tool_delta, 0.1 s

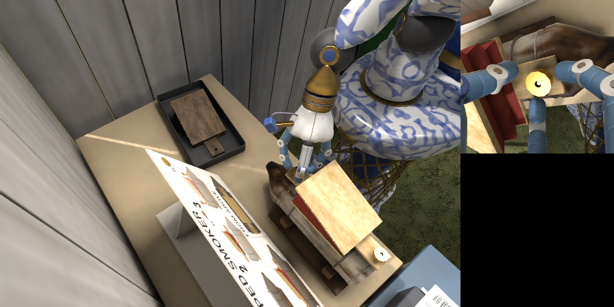R 145 559 329, -10 92 -38, 23 39 89, 38, tips 0 -28 147, 23 14 147, -23 14 146. Base. Camera 719, -1 83 55, 100 1 0

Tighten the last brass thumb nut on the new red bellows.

R500498475500500500507t500498500i503501500m496502500 B500500500
